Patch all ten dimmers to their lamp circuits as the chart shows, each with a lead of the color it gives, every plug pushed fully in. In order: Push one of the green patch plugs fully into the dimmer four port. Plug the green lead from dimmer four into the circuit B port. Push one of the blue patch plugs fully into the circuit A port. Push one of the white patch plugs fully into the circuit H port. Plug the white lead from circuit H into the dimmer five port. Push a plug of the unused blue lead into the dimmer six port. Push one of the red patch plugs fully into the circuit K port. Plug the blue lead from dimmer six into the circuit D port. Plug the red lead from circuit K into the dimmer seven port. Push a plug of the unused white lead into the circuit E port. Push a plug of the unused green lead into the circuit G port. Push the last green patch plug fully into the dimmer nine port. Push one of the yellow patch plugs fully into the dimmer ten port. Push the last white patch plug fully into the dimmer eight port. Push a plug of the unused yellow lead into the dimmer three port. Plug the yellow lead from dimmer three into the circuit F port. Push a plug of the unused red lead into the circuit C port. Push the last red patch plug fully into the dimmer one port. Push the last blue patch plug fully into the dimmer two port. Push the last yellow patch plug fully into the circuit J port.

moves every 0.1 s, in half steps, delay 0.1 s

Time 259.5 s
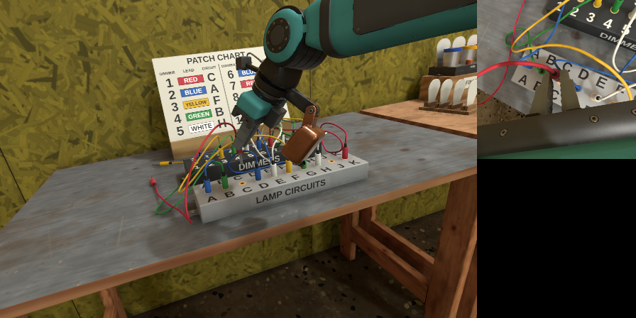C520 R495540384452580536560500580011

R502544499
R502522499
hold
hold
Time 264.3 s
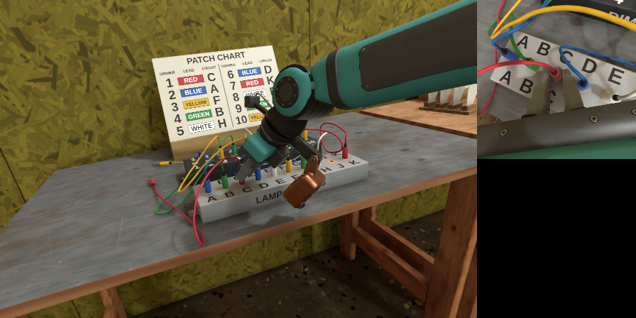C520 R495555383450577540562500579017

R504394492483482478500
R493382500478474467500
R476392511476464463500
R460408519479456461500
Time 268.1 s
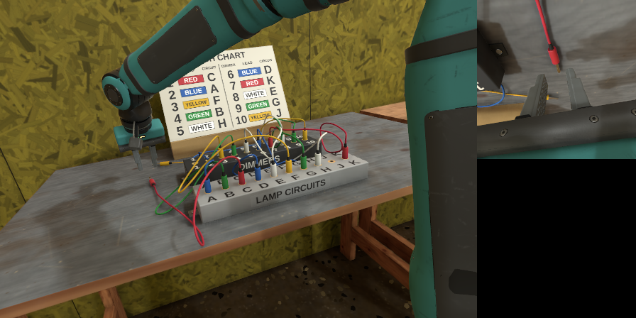C520 R430557418483592536410500457027

R502534503554498527500
R501538502553498525500
R501540502544498523500
R499542498534496518500
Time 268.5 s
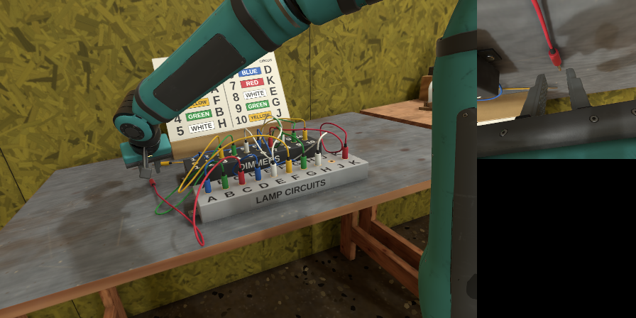C520 R430563419472575560410501457027

R499534498523498513500
R501526497
R502514499
hold
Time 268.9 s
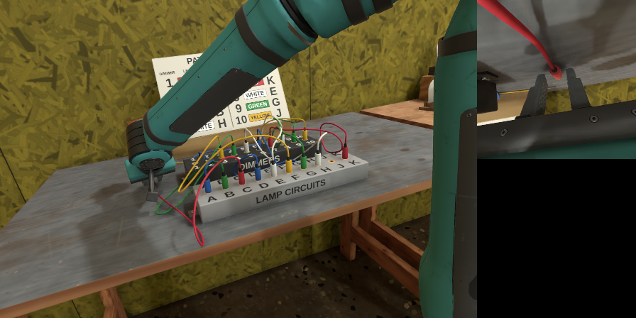C520 R430568419466565568410500456027

hold
R502498499
R502498499
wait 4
R504496499
hold
hold
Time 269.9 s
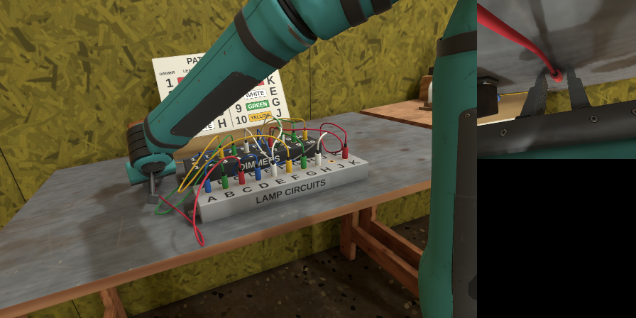C520 R430569419466565568410500456027

hold
hold
R503498501501500502472
hold
hold
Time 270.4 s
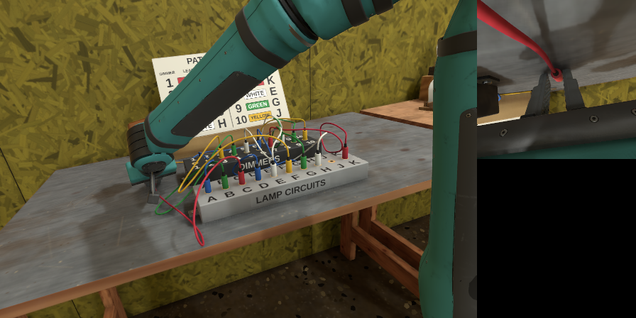C520 R430569419466564569410500456013

hold
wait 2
R502484499495500496500
R503468501488500493500
R504442499478504488500
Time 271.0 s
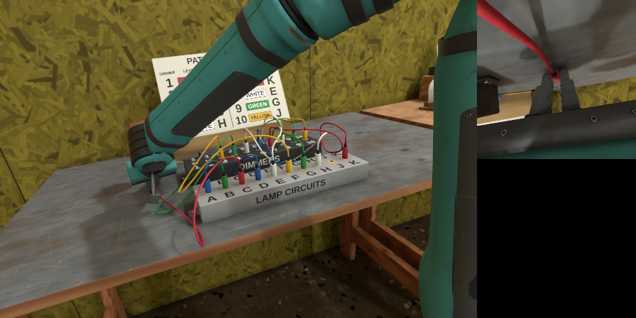C520 R430569419466565568410500456012

R509422499468508485500
R511400498456516481500
R516380495444526477500
R519366492432534478500
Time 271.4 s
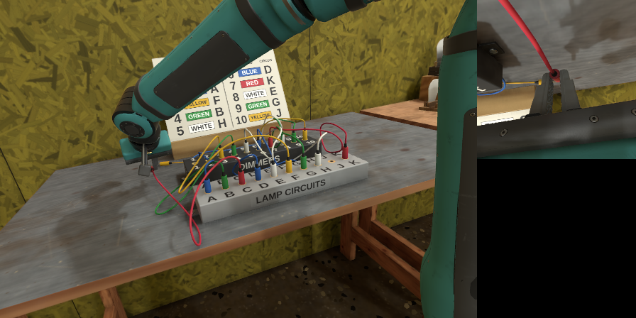C520 R431557419476578558408500461012

R523360487426540479500
R532364486424544483500
R541376485424546486500
R554400488428544490500
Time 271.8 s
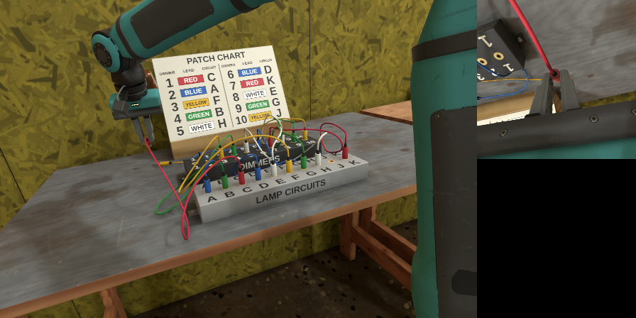C520 R435536418494596527402499481012

R568432491435540493500
R585462501438538498500
R603482518435542503500
R606500533432544506500
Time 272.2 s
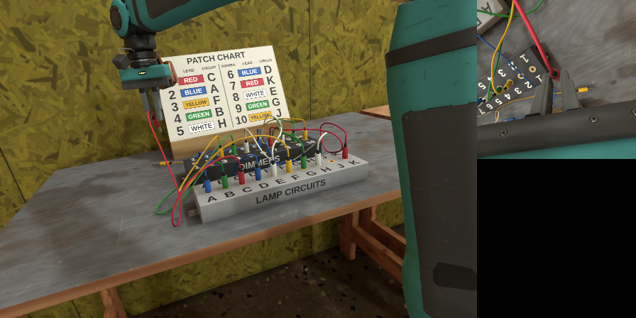C520 R445526417499600492400499503012

R595518543432544509500
R573546538434542513500
R550578529438540515500
R533594517445536515500
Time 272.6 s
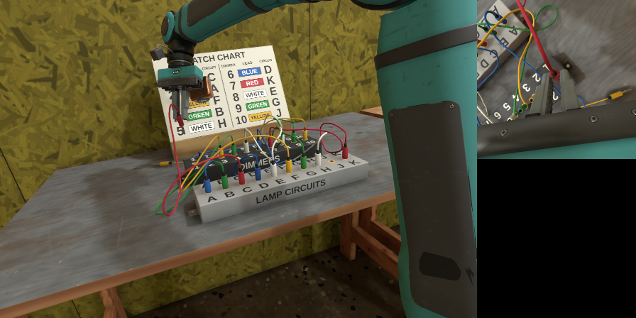C520 R458529422488590458404499526012

R518598510460528512500
R509582503475518509500
R504558499
R503536498
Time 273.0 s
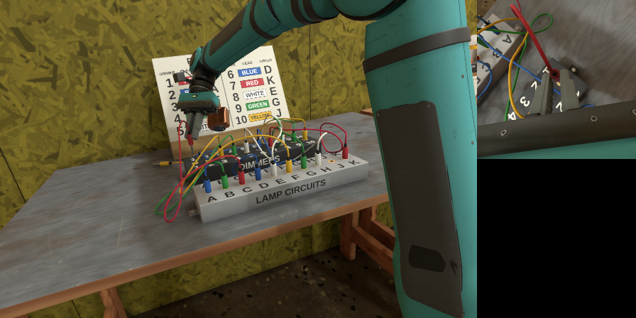C520 R461544424475577442409500540012

R502516499
hold
hold
hold
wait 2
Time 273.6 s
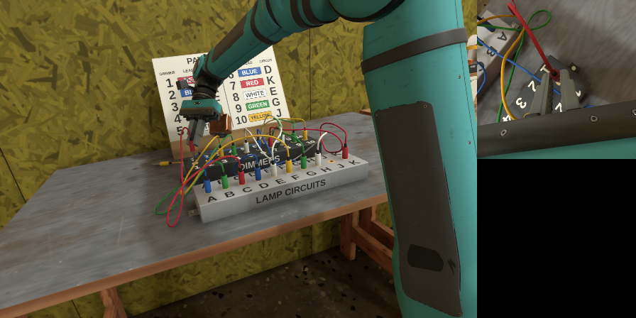C520 R461547424474577442409500541012

R501498497
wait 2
R501500497
R501504497498500501500
R501508497
R501512497
R501512497
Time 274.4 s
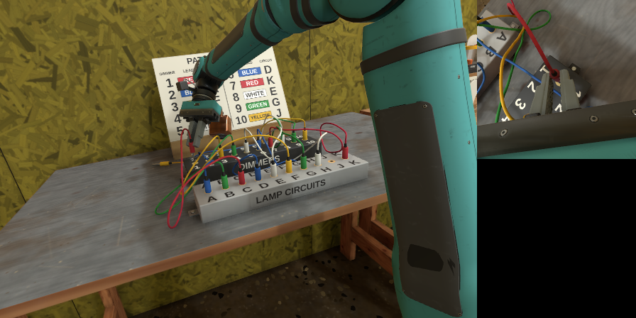C520 R461548424473576441409500541012

R502512499
R502512499
R502514499
R501514497
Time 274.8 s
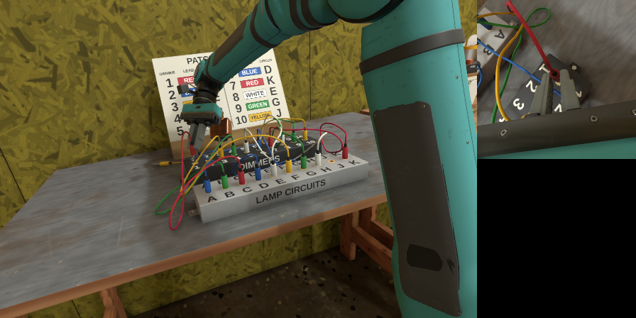C520 R462550424473576441409500541012

R501512497
R501512497
R501514497
R501514497
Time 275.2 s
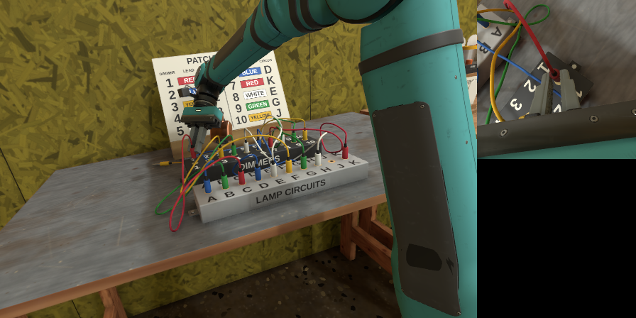C520 R462553424473576441409500541012

R501514497
R501514497
R501516497
R501518497
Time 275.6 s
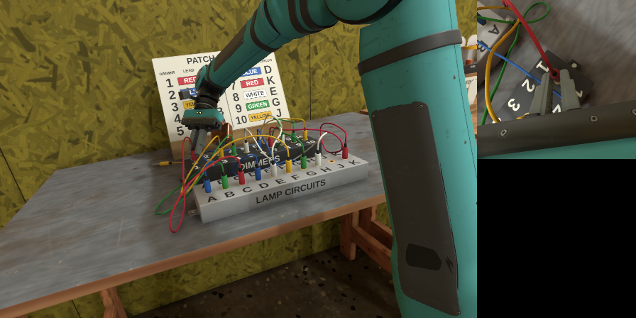C520 R462554424473576441409500541012

R501520497
R501520497
R499520496
R499520496
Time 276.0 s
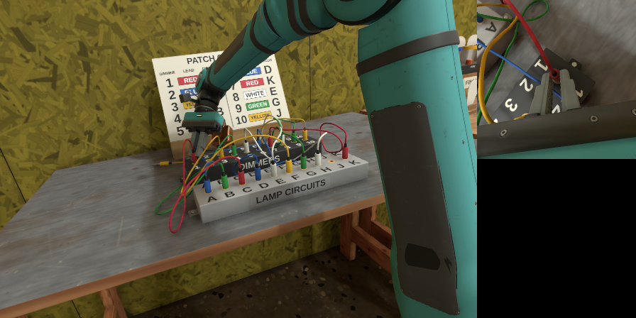C520 R462556424473576441409500541012

R499520496
R499524496
hold
R500498500500500500500
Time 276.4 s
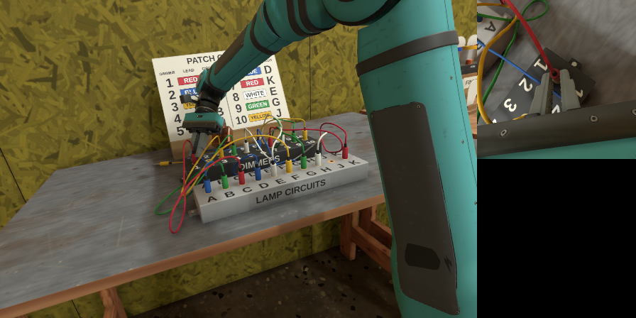C520 R462557424472575440409499541012

R501498497502500499500
hold
R501498497
hold
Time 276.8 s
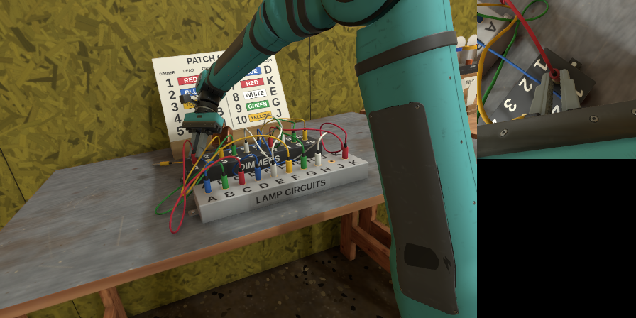C520 R461557424473576441409500541012

hold
R501498497502500499510
R502496499502500499506
R504488502
R507472510502500499500
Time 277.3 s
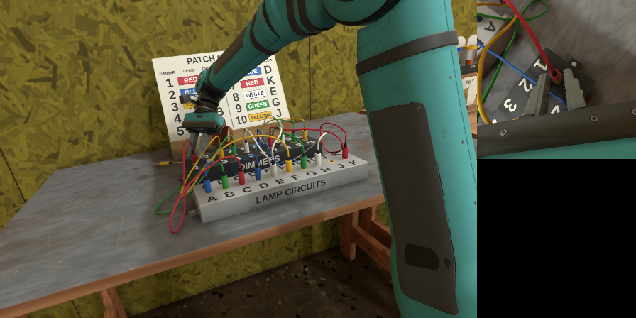C520 R461557424473576441409500541018

R512444521507502496500
R516416528514508493500
R519390533526514488500
R524376532537522480500
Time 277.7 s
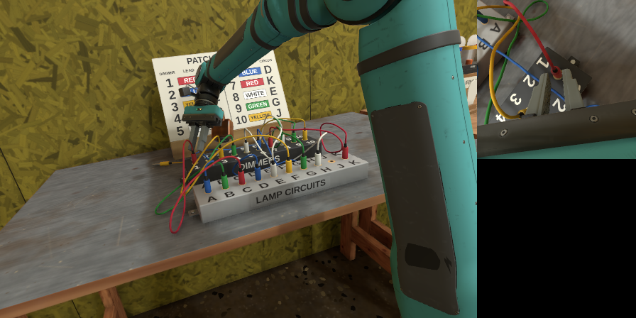C520 R463550427474578443409501542018

R528382539546526475500
R536396548549530470500
R550422565553532465500
R564444582556532461500
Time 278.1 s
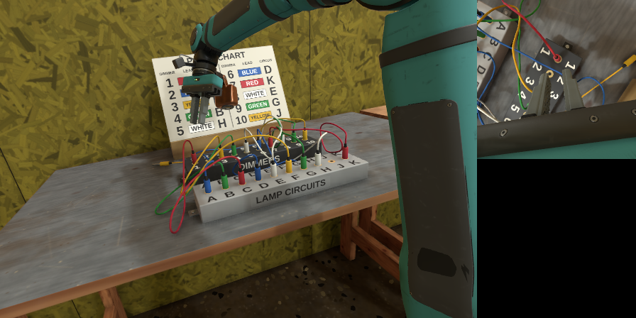C520 R467532433478591465416501554018

R573472593553532457500
R577494598552532456500
R576524596550532452500
R572548591550532448500
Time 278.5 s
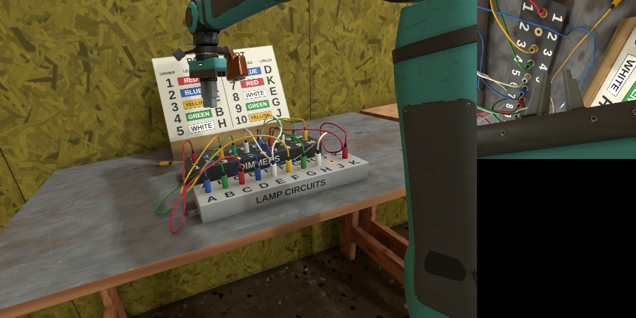C520 R477526446496600494426500568018

R566576581547534445500
R556596571546534443500
R545604557541530446500
R536602543533526452500
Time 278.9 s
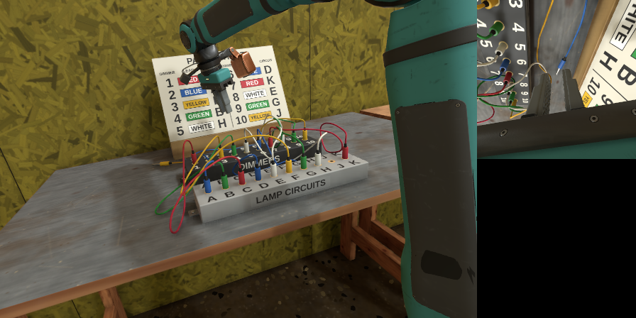C520 R487535460525595518440500580018

R525582527523520463500
R518560517516514473500
R510532508509508485500
hold
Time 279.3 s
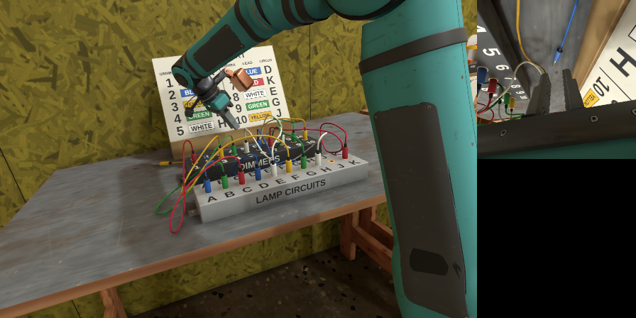C520 R492549466548584527451500587018

R503504501
R502500499502500499500
R502498499
hold
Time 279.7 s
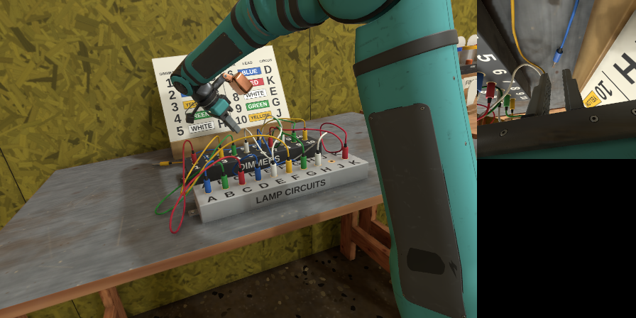C520 R493552466551581528452500588018

R503498501500500500522
R512508504502502496500
R525522510505502489500
R548548521510504479500
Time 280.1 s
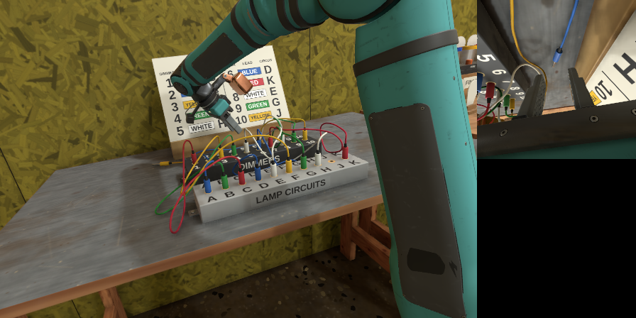C520 R493552466551581528452500588040

R563570530515504471500
R560580530516504470500
R546576522513502472500
R527556511511502481500
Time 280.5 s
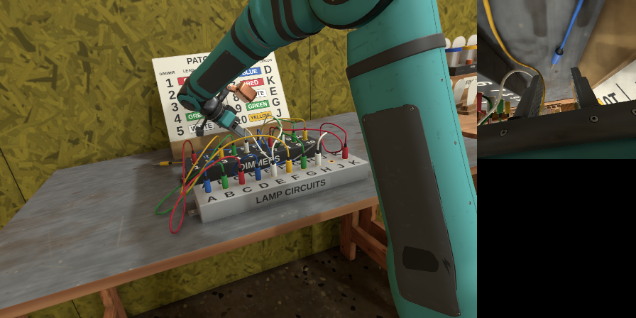C520 R501561471562572532454500589040

R514538503506500487500
hold
hold
R502500499502500499500
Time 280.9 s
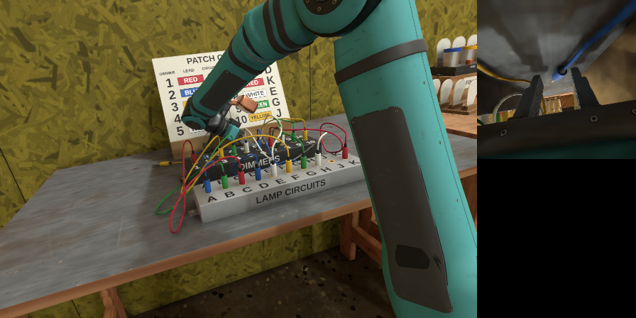C520 R504569472568565534455500589040

hold
hold
hold
R501498497500500500460
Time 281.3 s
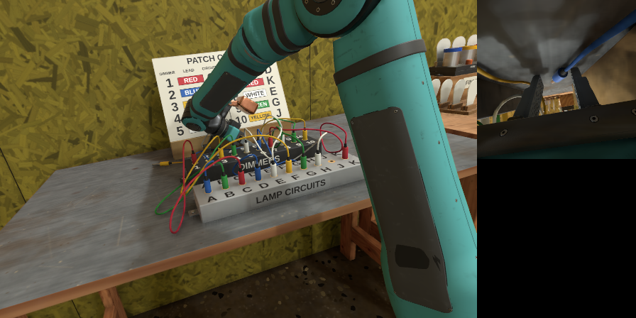C520 R504569472568564535455500589040

hold
hold
R500496500
hold
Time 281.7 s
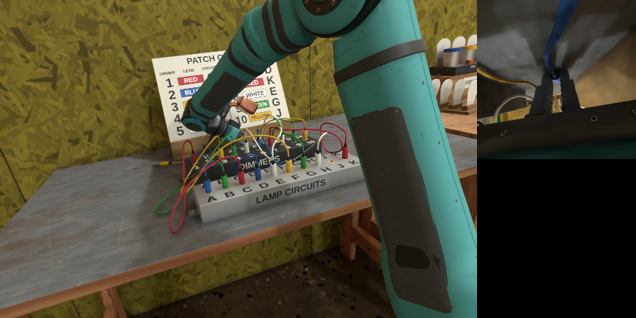C520 R504569472569564535455500589012

hold
R502498499
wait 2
R502484499497500507500
R501466497493498512500
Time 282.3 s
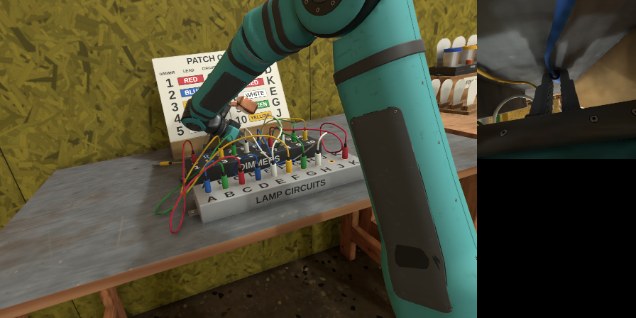C520 R504569472568564535455500589012

R497432495488492522500
R491402494484484530500
R482372490482470534500
R474352486479456533500
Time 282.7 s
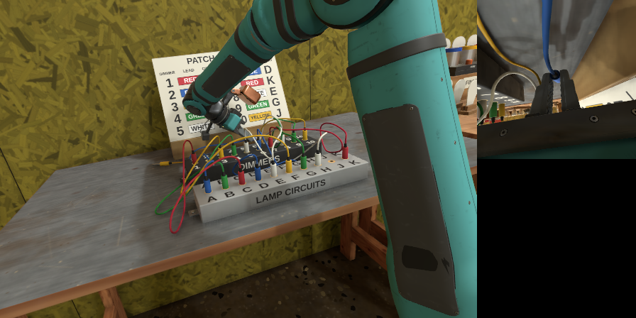C520 R503560472559574533451501587012

R463344481478442532500
R456348477477434527500
R444364473476432525500
R429386465476432521500
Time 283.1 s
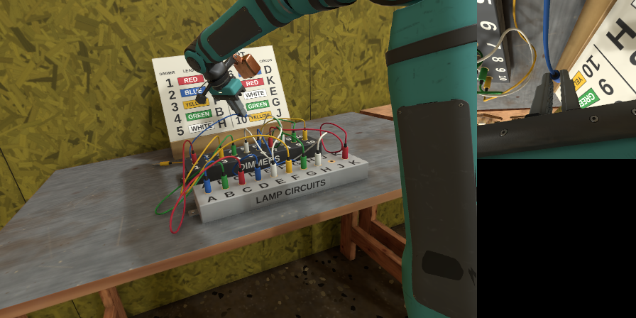C520 R497536469535586537427501568012

R412414458473432518500
R396438449474432515500
R381464440473432513500
R368482431469434511500
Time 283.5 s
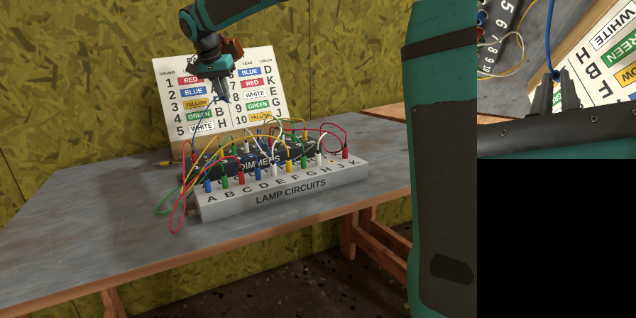C520 R484523462514593533407501538012

R359492425467432508500
R357498422467432505500
R355500418468432502500
R356500416467432498500
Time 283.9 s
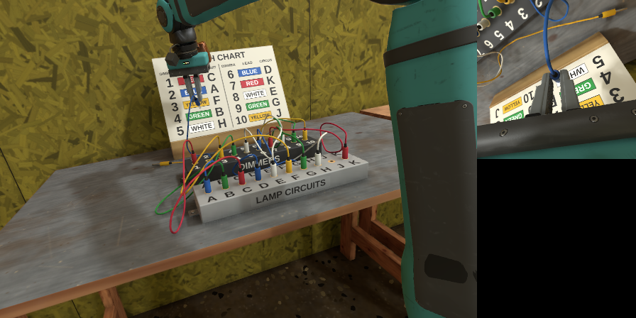C520 R462521451501598520400500502012

R358500416466432496500
R361500417467432493500
R376500421469434489500
R394502426471436488500
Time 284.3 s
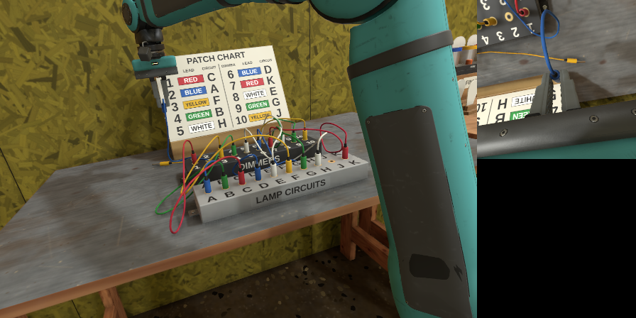C520 R440521439499600502406500465012

R423502434472436483500
R450500442473434482500
R487500451473430477500
R521500462476428475500
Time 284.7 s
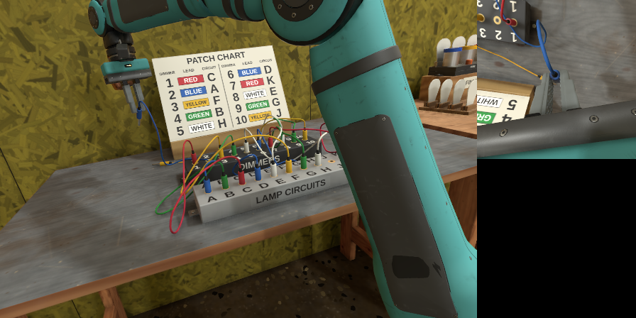C520 R428521429510599490424500435012

R557498474478430474500
R585498484482434473500
R617498495486434471500
R638500502489434469500
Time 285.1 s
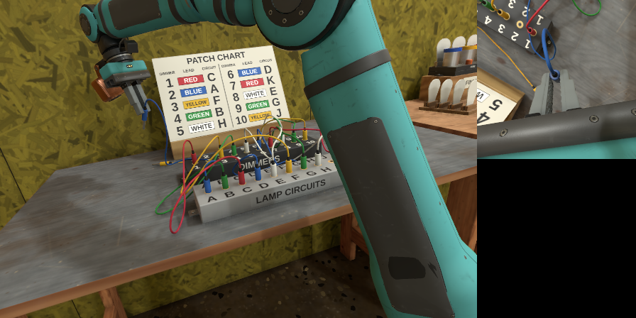C520 R436522425528595486454500411012

R650508506491432468500
R650518506494430466500
R631532507497432466500
R606548504499436469500
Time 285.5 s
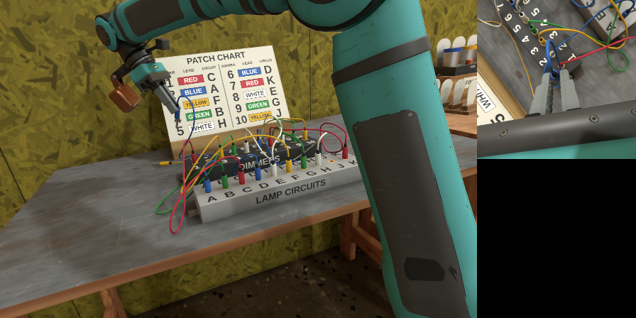C520 R458524425547588495489500401012

R573572505501442473500
R545594504503450476500
R524602503504460481500
R513596501504472488500
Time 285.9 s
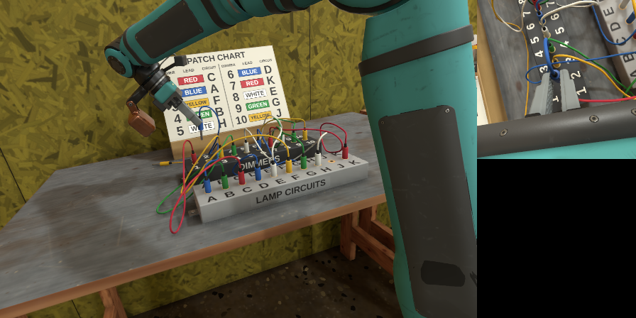C520 R469535426559580512520500402012

R506572498
R503546498502492499500
R503522498
hold
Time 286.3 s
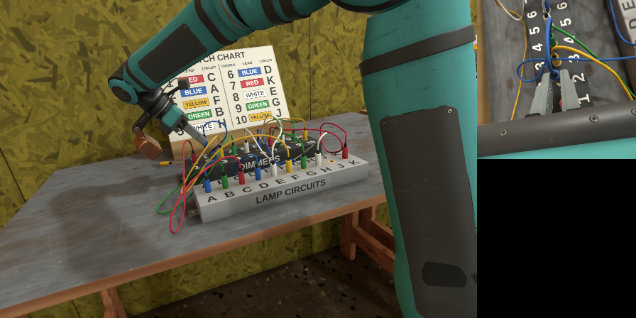C520 R470547426561577519529500404012

hold
hold
R503498501
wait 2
R504498502
hold
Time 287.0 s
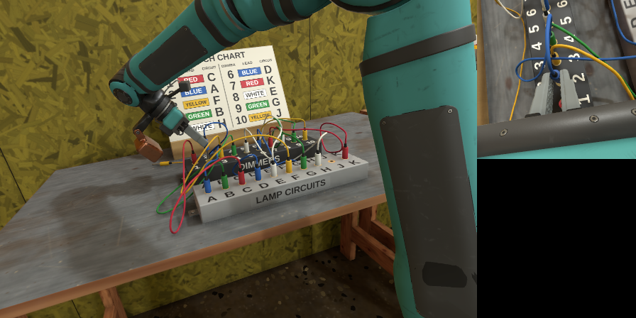C520 R470547426561577519530500405012

hold
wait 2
R502500499
R502504496501500497500
R502508496501500494500
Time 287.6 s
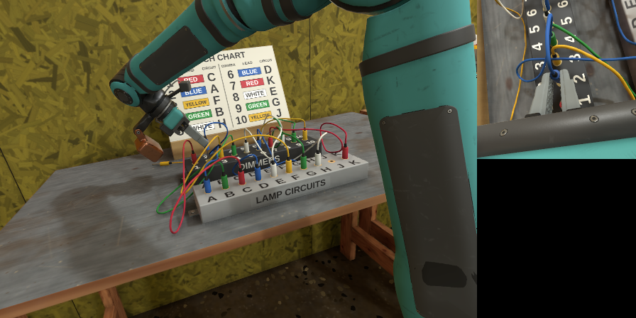C520 R471548427561577519530500404012

R502510496
R503512498
R503512498
R504514499
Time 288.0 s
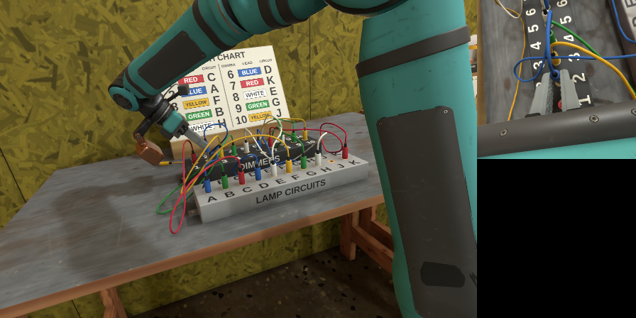C520 R470549426563575520530500405012

R504512499
R503512501
R502512499
R502514499
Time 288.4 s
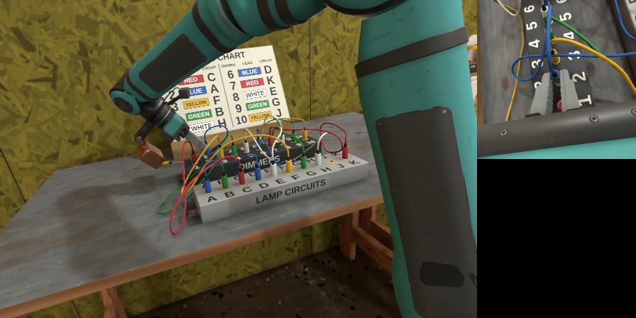C520 R470551426563575520530500405012

R504516499
R504514499
R504514499
R504516499
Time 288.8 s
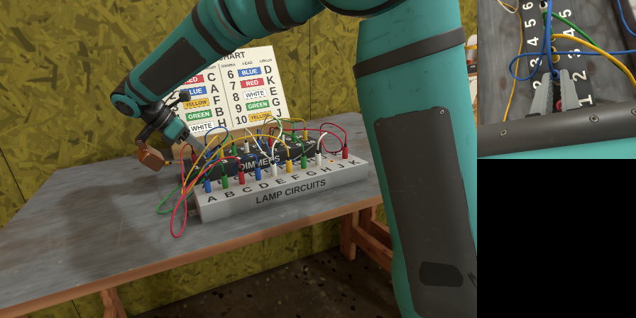C520 R470553426563575520530500405012

R504520499
R504522499
R504522499
R504522499
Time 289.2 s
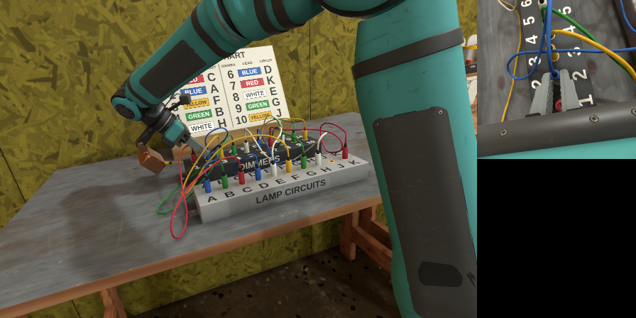C520 R470555426563575520530500405012

R504520499
R504522499
R507526500
R507530500
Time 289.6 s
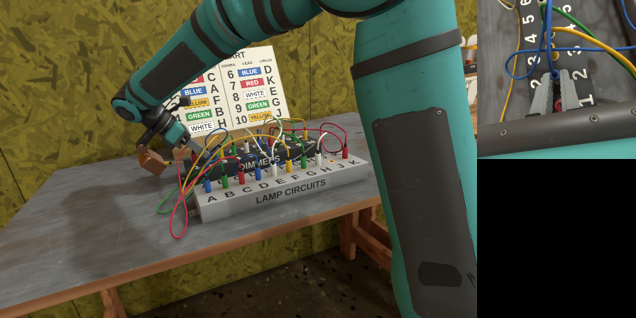C520 R470556426563575520530500405012

R502498499498500501500
hold
hold
hold
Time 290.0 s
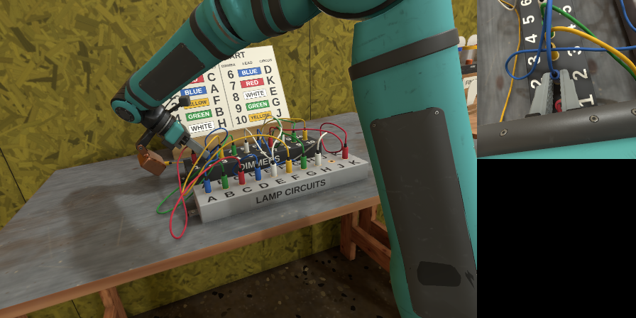C520 R470556426564574520530500405012

hold
hold
R503498498499500503510
R503498498499500503506
hold
